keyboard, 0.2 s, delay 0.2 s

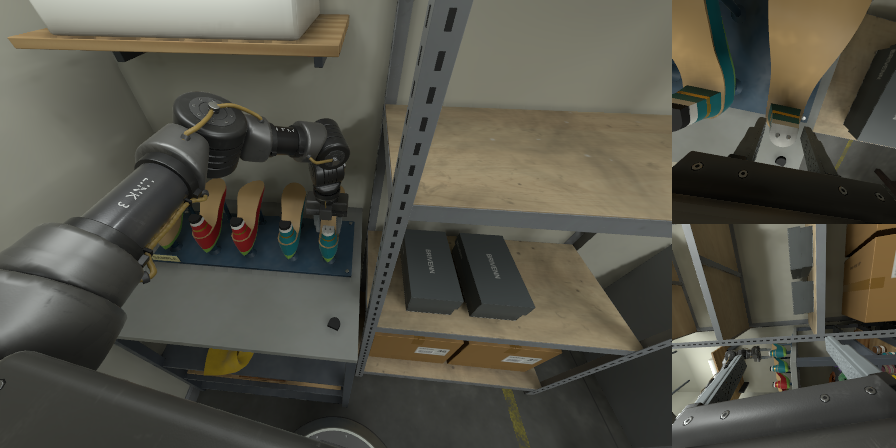R 215 769 -106, 14 -10 98, 14 99 8, 110. L -23 566 516, 0 100 -1, 99 0 -10, 49. Base. Camera 744, 0 73 69, 100 0 0

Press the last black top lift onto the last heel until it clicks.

L> d1 f16 s46 q11
